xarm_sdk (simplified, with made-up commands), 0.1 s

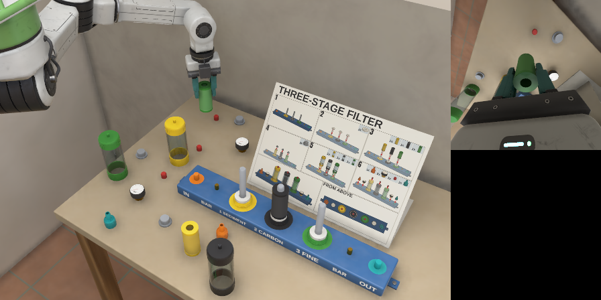R 871 -71 159, 0 0 -100, 61 -79 0, 41. Base. Camera -144 -689 1002, 65 35 -68, 45 -89 -3
arm.set_servo_cartesian([870.6, -71.2, 158.8, -179.9, -0.3, 37.8])
arm.set_gripper_position(370)
base.move(0.0, 0.0, 0.0)

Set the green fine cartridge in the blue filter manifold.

arm.set_servo_cartesian([843.4, -117.3, 172.5, -179.7, -0.1, 37.7])
arm.set_gripper_position(340)
base.move(0.2, 0.2, 0.0)
